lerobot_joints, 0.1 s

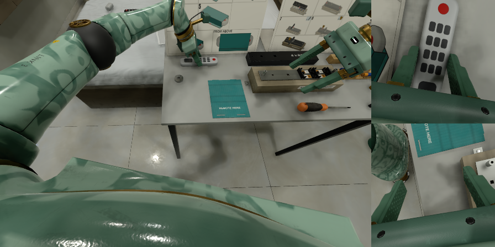R joints 86 57 -65 94 -103 109 -100, 511 -249 160, -11 52 -85, 98 21 0, 81. L joints 89 10 -85 39 -99 75 -74, 686 57 21, 11 -45 -89, -97 -25 0, 41. Torso joints 242. Base. Camera 168 12 454, 42 8 -91, 20 -98 0
{"right_j1.pos": 86.1, "right_j2.pos": 57.0, "right_j3.pos": -64.5, "right_j4.pos": 93.5, "right_j5.pos": -103.4, "right_j6.pos": 108.7, "right_j7.pos": -100.5, "right_grip.pos": 74, "left_j1.pos": 89.3, "left_j2.pos": 9.7, "left_j3.pos": -85.5, "left_j4.pos": 39.1, "left_j5.pos": -98.9, "left_j6.pos": 74.8, "left_j7.pos": -73.8, "left_grip.pos": 37, "t1.pos": 242.4, "forward.pos": 0.0, "left.pos": 0.0, "turn_left.pos": 0.0}

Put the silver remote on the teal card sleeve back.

{"right_j1.pos": 86.1, "right_j2.pos": 57.0, "right_j3.pos": -64.5, "right_j4.pos": 93.5, "right_j5.pos": -103.4, "right_j6.pos": 108.7, "right_j7.pos": -100.5, "right_grip.pos": 74, "left_j1.pos": 89.3, "left_j2.pos": 9.8, "left_j3.pos": -85.5, "left_j4.pos": 39.3, "left_j5.pos": -98.9, "left_j6.pos": 74.8, "left_j7.pos": -73.6, "left_grip.pos": 31, "t1.pos": 242.4, "forward.pos": 0.1, "left.pos": -0.1, "turn_left.pos": 0.0}
